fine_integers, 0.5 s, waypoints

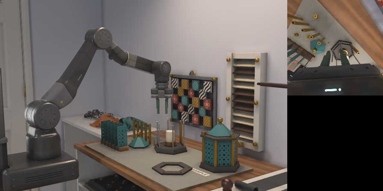R 686 2 1015, 0 0 -100, 75 -66 0, 30. Base. Camera -364 -1486 1325, 53 84 -12, 85 -53 -1
68566,199,101469,28575,12945,0,3015,0,0,0

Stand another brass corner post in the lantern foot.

64863,6323,97990,28605,12967,-18,3015,-12,0,0
